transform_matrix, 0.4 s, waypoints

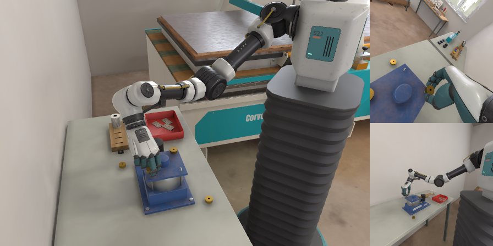R 579 -348 156, 1 0 -100, 48 88 0, 17, tips 15 31 124, 24 62 125, 6 64 125, -10 43 56, -22 42 51. Base. Camera 1114 103 754, -72 -44 -53, -52 86 -1
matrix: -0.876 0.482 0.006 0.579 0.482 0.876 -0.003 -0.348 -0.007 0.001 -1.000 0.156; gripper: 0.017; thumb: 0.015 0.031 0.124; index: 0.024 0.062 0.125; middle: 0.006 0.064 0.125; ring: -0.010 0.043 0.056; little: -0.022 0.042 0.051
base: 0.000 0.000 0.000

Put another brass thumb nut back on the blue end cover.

matrix: -0.875 0.485 -0.002 0.578 0.485 0.875 -0.001 -0.349 0.001 -0.002 -1.000 0.143; gripper: 0.002; thumb: 0.017 0.053 0.116; index: 0.022 0.052 0.122; middle: 0.006 0.051 0.120; ring: -0.010 0.043 0.055; little: -0.021 0.041 0.052
